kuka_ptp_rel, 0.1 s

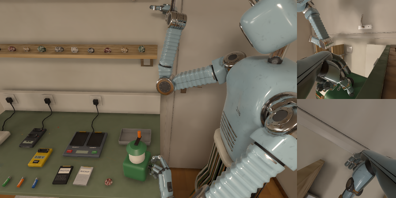R joints 61 19 28 129 -62 -86 87, 375 -507 1519, 86 -50 15, -49 -87 -8, 108, tips 16 23 126, 25 155 127, 7 155 127, -11 156 122, -28 156 103. L joints 39 22 -120 47 -113 -86 141, 388 -24 838, 76 -55 -36, 16 69 -71, 44, tips 16 -59 127, 25 -119 127, 7 -120 127, -9 -63 72, -21 -61 63. Torso joints 513. Camera 376 518 1609, 5 -84 -55, -100 -5 -1

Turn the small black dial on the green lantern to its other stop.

L: PTP_REL {A1 -0.16, A2 -0.33, A3 0.05, A4 -0.76, A5 -0.03, A6 -0.34, A7 0.50}
L: GRIP(40.7)
L: SET_thumb({thumb_x -0.2, thumb_y -2.8, thumb_z 0.2})
L: SET_index({index_x 0.0, index_y 3.2, index_z 0.0})
L: SET_middle({middle_x 0.0, middle_y 3.2, middle_z 0.0})
